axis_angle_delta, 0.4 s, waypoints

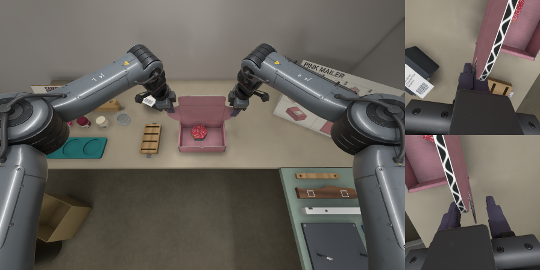R 662 -140 185, 15 11 -98, 99 -2 14, 44. L 659 144 186, 15 -10 -98, -99 -7 -14, 6. Base. Head 0 62. Camera 225 0 753, 47 0 -88, 0 -100 0

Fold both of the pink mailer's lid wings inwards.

right position: -1.1 0.2 -0.2; rotation: 0.15 -0.02 -0.99 14.4; gripper: 0.0
left position: -1.2 -0.2 -0.3; rotation: -0.15 -0.04 0.99 14.3; gripper: 0.1
base: 0.0 0.0 0.0
